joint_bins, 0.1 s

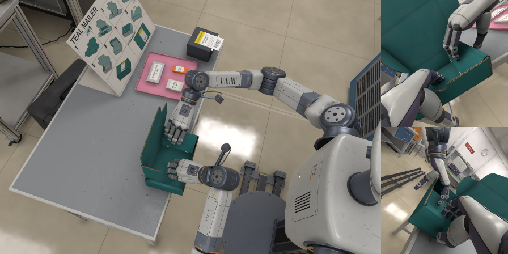R joints 46 43 -42 93 105 -69 -63, 540 -129 46, 12 34 -93, -3 94 34, 38, tips 15 21 124, 21 74 125, 4 74 125, -13 71 122, -28 73 109. L joints 50 19 -69 120 14 -97 78, 477 -23 12, 12 -14 -98, -99 0 -13, 92, tips 15 6 124, 21 -100 126, 4 -101 126, -12 -101 122, -28 -99 105. Torso joints 587. Base. Camera 435 288 994, 7 -44 -89, -95 -30 7

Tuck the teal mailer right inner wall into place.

132 128 123 130 118 126 134 83 128 128 128 128 128 128 128 127 128 128 126 128 128 127 128 128 128 128 128 128 128 128 242 128 128 128 128 128 128 128 128 128 128 128 128 128 128 128 128 128 128 128
